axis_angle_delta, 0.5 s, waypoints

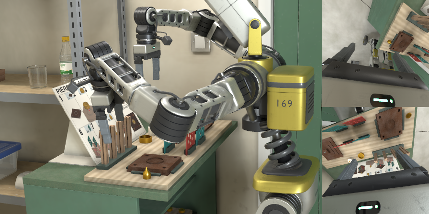R 403 -7 1133, 0 0 -100, 0 100 0, 110. L 330 364 1072, 0 -25 -97, 20 -95 25, 110. Base. Camera -365 1546 1440, 41 -88 -23, -91 -42 -4

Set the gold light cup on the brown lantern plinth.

right position: 0.0 0.0 0.0
left position: 3.8 -5.2 0.6; rotation: 0.79 -0.07 -0.62 17.3
base: 0.0 0.0 0.0
